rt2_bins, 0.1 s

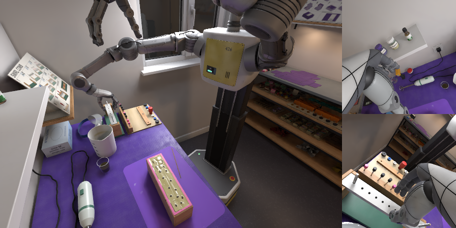R 625 -427 145, 0 2 -100, -97 23 0, 40, tips 14 22 134, 25 79 135, 7 79 136, -11 80 132. L 675 -6 606, 0 0 -100, -100 0 0, 104, tips 9 10 133, 25 -112 135, 6 -113 135, -11 -113 131. Base. Camera 893 461 687, -54 -61 -58, -74 67 -1

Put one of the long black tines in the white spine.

0 128 128 128 128 128 128 156 128 128 128 128 128 128 128 128 128 128 128 128 128 128 128 128 128 128 0 128 128 128 128 128 128 128 128 128 128 128 128 128 128 128
